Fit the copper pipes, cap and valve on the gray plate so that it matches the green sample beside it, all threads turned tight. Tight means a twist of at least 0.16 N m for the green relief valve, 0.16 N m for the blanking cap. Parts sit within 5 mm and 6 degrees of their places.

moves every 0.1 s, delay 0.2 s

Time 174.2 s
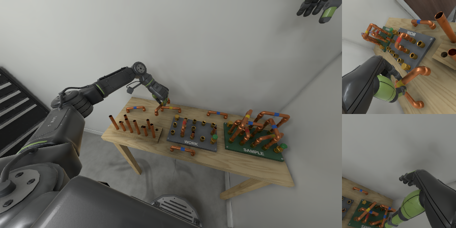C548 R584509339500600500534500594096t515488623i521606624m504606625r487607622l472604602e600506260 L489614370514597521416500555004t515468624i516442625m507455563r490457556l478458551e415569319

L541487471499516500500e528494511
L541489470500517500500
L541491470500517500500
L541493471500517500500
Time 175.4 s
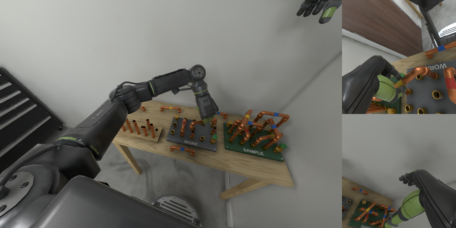C548 R584509339500600500534500594096t515488623i521606624m504606625r487607622l472604602e600507260 L541610334524597506476500597004t515468624i516442625m507455563r490457556l478458551e458568327

L499504499
hold
hold
L499499499
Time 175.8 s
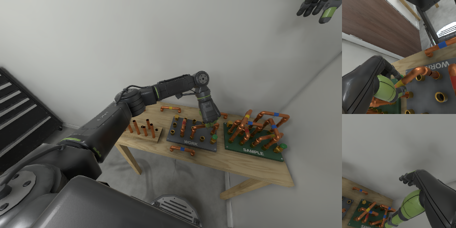C548 R584509339500600500534500594096t515488623i521606624m504606625r487607622l472604602e600507260 L543614333525597505479501598004t515468624i516442625m507455563r490457556l478458551e462571326

hold
hold
L498500499t503486496i502513496
hold
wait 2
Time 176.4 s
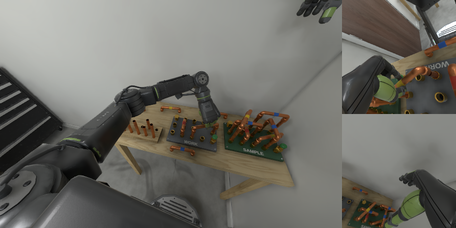C548 R584509339500600500534500594096t515488623i521606624m504606625r487607622l472604602e600507260 L543615333525597505479501598004t516468624i517442626m507455563r490457556l478458551e462571326

L498498500
L498498501502501499500
L499499501503501498500
L499501500
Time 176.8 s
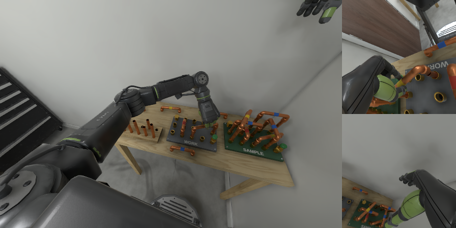C548 R584509339500600500534500594096t515488623i521606624m504606625r487607622l472604602e600507260 L543615333525597505479500598004t517468624i517441626m507455563r490457556l478458551e462571326

L499503499500500499500
L499504499
L499504499
L499504499
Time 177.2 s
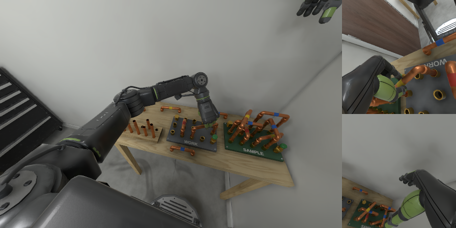C548 R584509339500600500534500594096t515488623i521606624m504606625r487607622l472604602e600507260 L543616334527596507480499598004t517468624i517441626m507455563r490457556l478458551e461572326

L499504499
L499504499
L499504499
L499504499
